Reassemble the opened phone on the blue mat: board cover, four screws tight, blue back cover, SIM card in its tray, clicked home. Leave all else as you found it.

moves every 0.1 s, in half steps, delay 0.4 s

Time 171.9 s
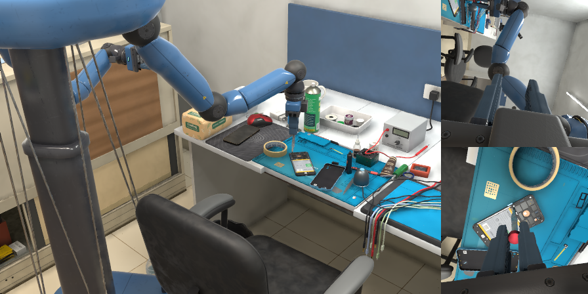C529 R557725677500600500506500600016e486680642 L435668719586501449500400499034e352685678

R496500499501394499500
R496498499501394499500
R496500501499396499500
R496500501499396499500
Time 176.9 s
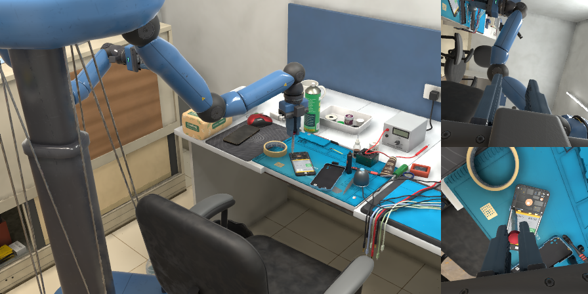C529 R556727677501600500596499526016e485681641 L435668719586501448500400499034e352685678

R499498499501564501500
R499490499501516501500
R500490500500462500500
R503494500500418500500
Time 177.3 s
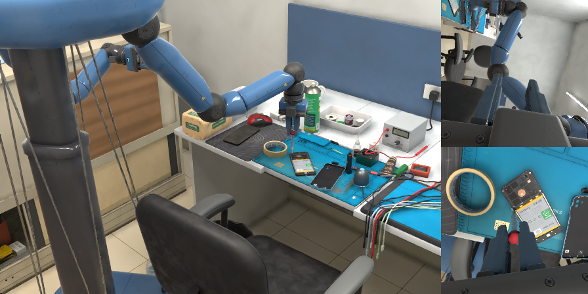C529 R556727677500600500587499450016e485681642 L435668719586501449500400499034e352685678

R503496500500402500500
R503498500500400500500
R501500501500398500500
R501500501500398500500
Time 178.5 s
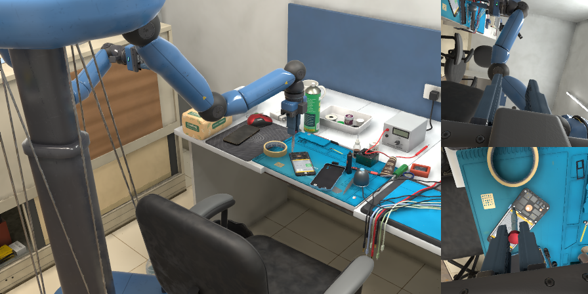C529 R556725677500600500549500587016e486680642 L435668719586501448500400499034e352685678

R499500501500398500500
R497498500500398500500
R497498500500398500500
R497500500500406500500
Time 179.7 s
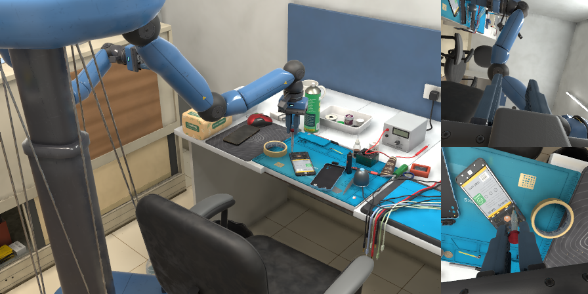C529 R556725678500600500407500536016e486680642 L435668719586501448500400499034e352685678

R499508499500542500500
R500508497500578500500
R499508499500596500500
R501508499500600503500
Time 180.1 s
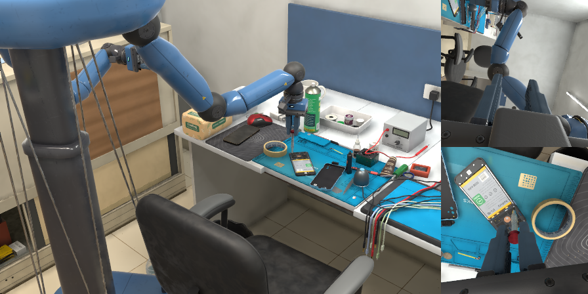C529 R556727678500600500407500537016e486680642 L435668719586501448500400499034e352685678

R501508499500600503500
R500508497501602501500
R499508499500602500500
R499508496501600501500
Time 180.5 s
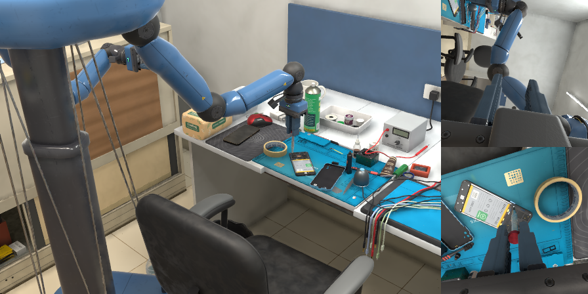C529 R556727678501600500449500586016e486680642 L435668719586501448500400499034e352685678

R497508497501600501500
R497508497501600501500
R500508500500600503500
R500508500500600503500
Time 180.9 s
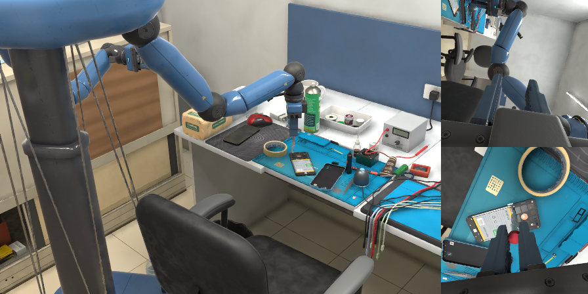C529 R556727677501600500523500597016e486680642 L435668719586501448500400499034e352685678

R497508500500600500500
R497508500500602500500
R499508499501602501500
R499506499501594501500
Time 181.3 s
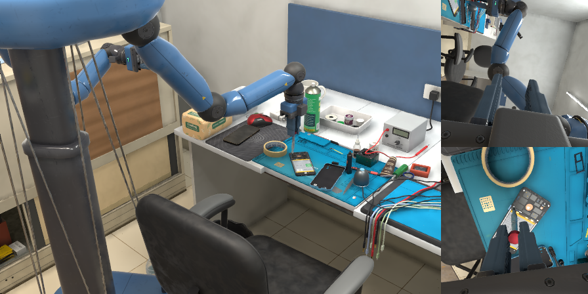C529 R556727677500600500583500556016e486680642 L435668719586501448500400499034e352685678

R497498500500558500500
R497490500
R499488501500504500500
hold
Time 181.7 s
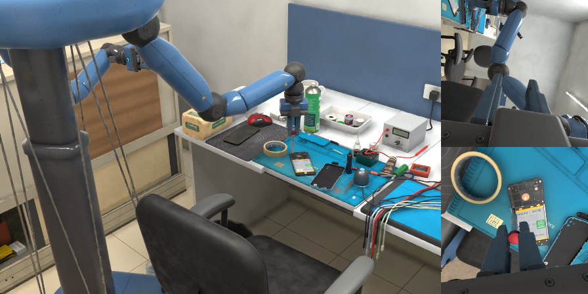C529 R556727677500600500599500485016e486680642 L435668719586501449500400499034e352685678

hold
hold
hold
R504494499500468500500
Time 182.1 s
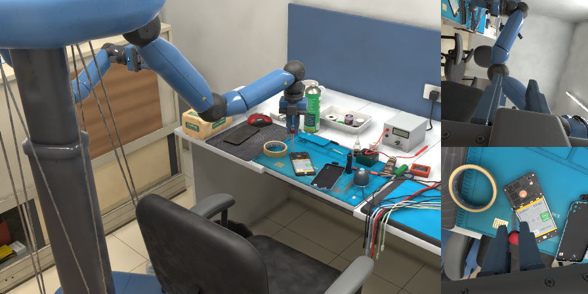C529 R556725677500600500597500476016e486681642 L435668719586501448500400499034e352685678

R507490499500436500500
R508492500500414500500
R508498500500400500500
R511500500500394500500
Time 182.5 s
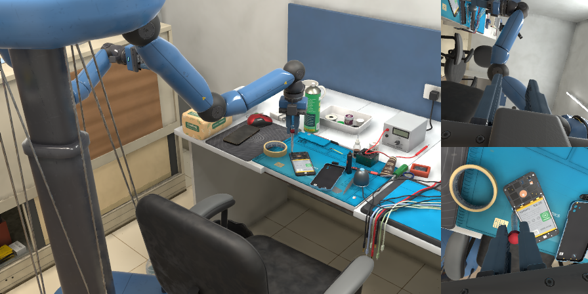C529 R556725677500600500599500486016e486680642 L435668719586501449500400499034e352685678

R511500500500392500500
R511498500500392500500
R511498500500392500500
R511498500500392500500
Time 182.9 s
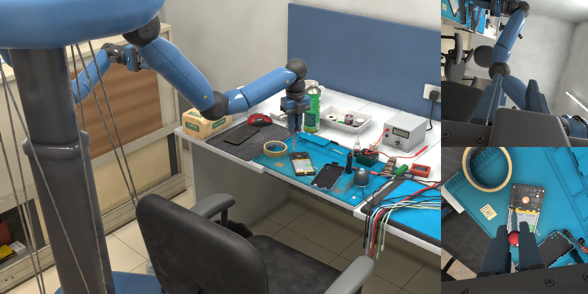C529 R558724677500600500584500555016e488679642 L435668719586501449500400499034e352685678

R508500500500392500500
R510500502500392500500
R511498500500392500500
R511498500500392500500
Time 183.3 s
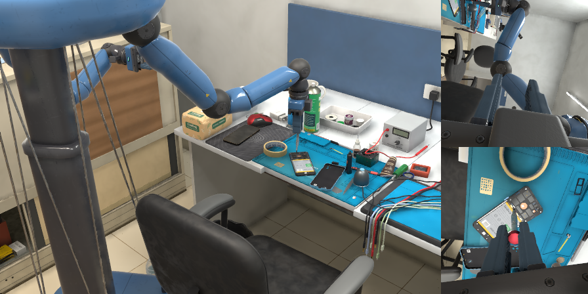C529 R561724677500600500517500599016e490678643 L435668719586501449500400499034e352685678

R511500500500392500500
R511500500500394500500
R511498500500392500500
R510498502500392500500
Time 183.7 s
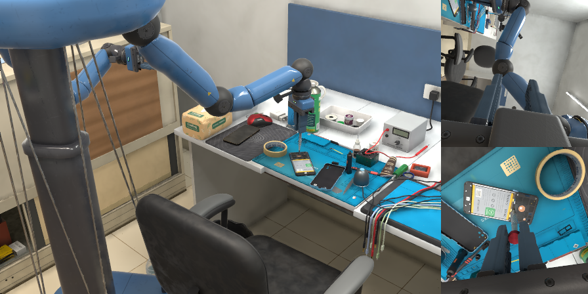C529 R563724677500600500439500579016e492676643 L435668719586501449500400499034e352685678

R510500502500392500500
R510500499501392499500
R510498499501392499500
R510498502499394499500
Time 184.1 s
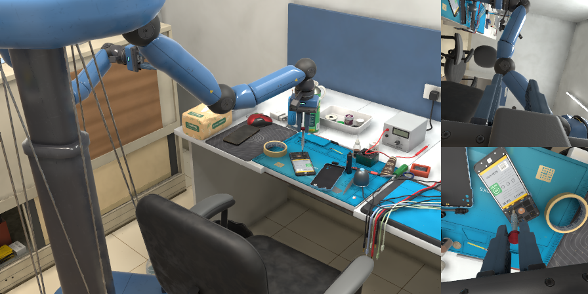C529 R566724678500600500400500510016e494674644 L435668719586501449500400499034e352685678

R510498502499394499500
R510500502500392500500
R511500500500394500500
R511502500500408500500
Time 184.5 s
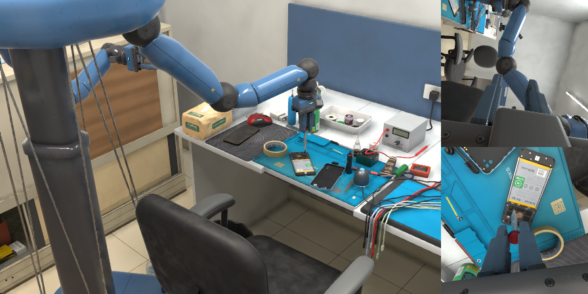C529 R568724678500600500425500434016e496673645 L435668719586501449500400499034e352685678

R508506500500426500500
R503504500500458500500
R499500499501486499500
hold
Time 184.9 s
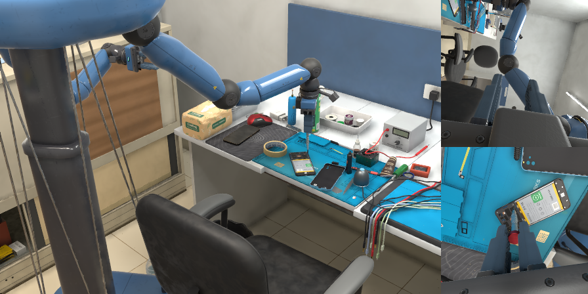C529 R570724678500600500492500400016e498671645 L435668719586501449500400499034e352685678

R499500499500500500500
R500500500
hold
hold
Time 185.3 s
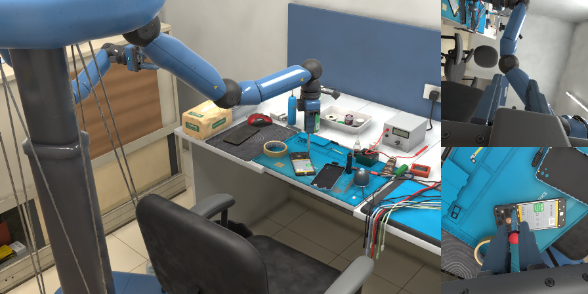C529 R571725678501600500511500401016e498671645 L435668719586501448500400499034e352685678

R500502500
R500508500
R500510500
R500510500500506500500
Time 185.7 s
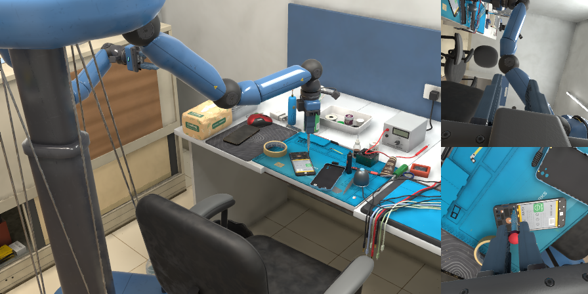C529 R571725678500600500511500401016e498671645 L435668719586501449500400499034e352685678

R499506499500544500500
R500506500500584500500
R500506503499602501500
R500506503499606501500
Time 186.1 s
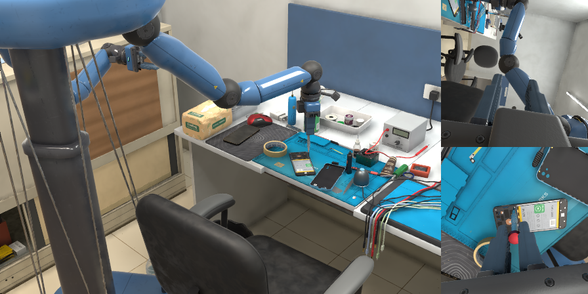C529 R571727678500600500510500400016e498670645 L435668719586501448500400499034e352685678

R499506501500606500500
R501506499501606501500
R501506499501606501500
R500506500500606500500
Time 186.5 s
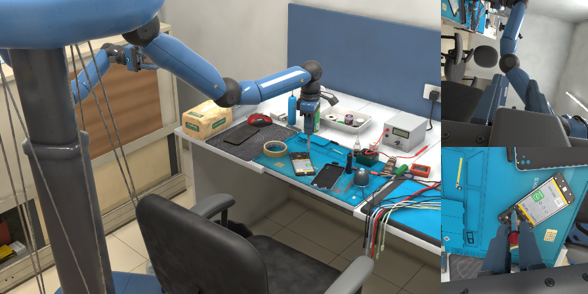C529 R571727678500600500443500418016e498670646 L435668719586501449500400499034e352685678

R500506500500606500500
R499506501500606500500
R499506501500606500500
R501506501500606500500
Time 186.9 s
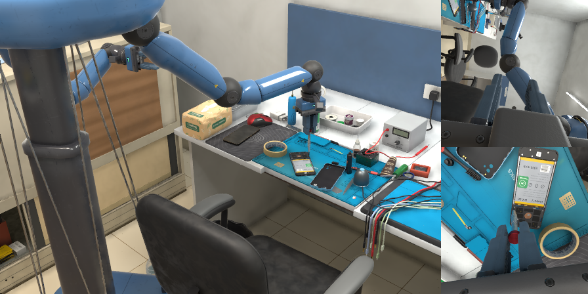C529 R571727678500600500401500483016e498670645 L435668719586501449500400499034e352685678

R503506500501606501500
R501506499501606501500
R501506499501606501500
R500506500500606500500
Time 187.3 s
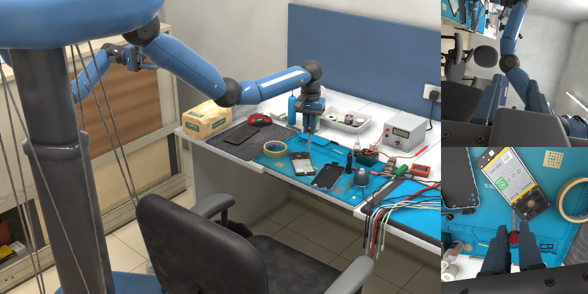C529 R571727679501600500419501559016e498670646 L435668719586501448500400499034e352685678

R500506500500606500500
R500506500500606500500
R500506497503606500500
R500506497503606500500
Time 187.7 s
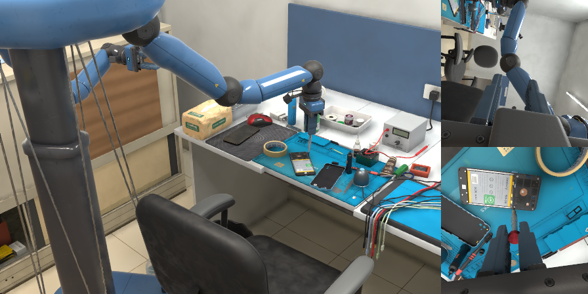C529 R572727678500600500485500599016e499669646 L435668719586501448500400499034e352685678

R500506500500606500500
R499506499500608500500
R499506499501606499500
R497506497501606499500
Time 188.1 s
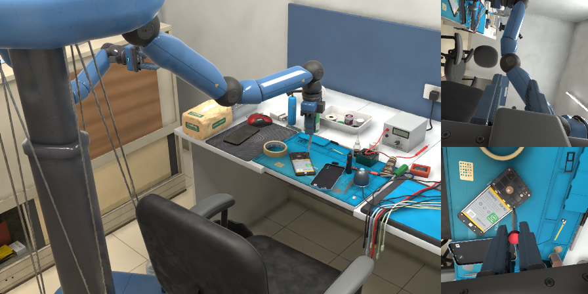C529 R572727678500600500560500580016e499669645 L435668719586501448500400499034e352685678

R499506499500606500500
R499506501500606500500
R499506501500606500500
R499504501500598500500
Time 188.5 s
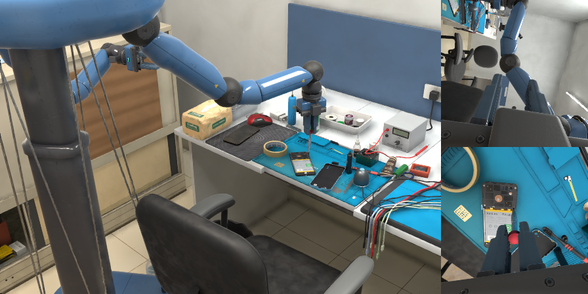C529 R571727678500600500599500512016e499670645 L435668719586501449500400499034e352685678

R500496500500562500500
R500490500500516500500
R500490500500460500500
R500494500500416500500
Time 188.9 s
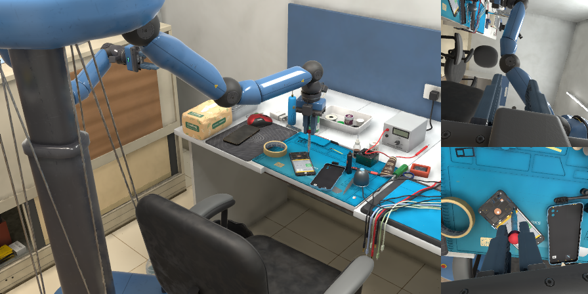C529 R571727678500600500579500439016e499670645 L435668719586501448500400499034e352685678

R500496500500400500500
R501498499501396501500
R504500499501396501500
R501500501500396500500
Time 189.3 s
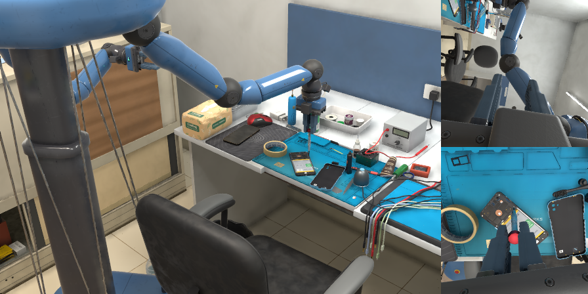C529 R571725678500600500591500459016e498670645 L435668719586501448500400499034e352685678

R501500501500394500500
R499500501500394500500
R499498501500396500500
R499498501500396500500
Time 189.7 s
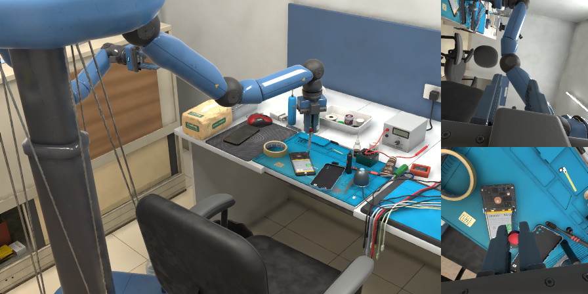C529 R572725678500600500593500536016e499669645 L435668719586501449500400499034e352685678

R499498501500396500500
R499500501500396500500
R499500501500394500500
R499500501500394500500
